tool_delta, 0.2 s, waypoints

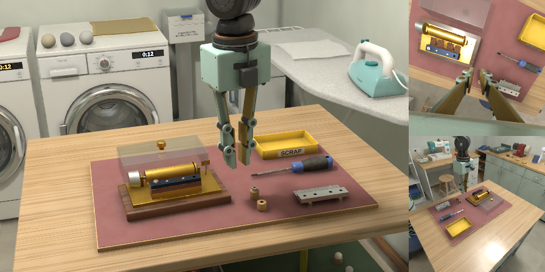R 52 527 1067, 1 100 0, 90 -1 44, 20. Camera 652, -1 41 91, 100 3 0

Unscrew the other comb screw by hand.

R508476500501500537500
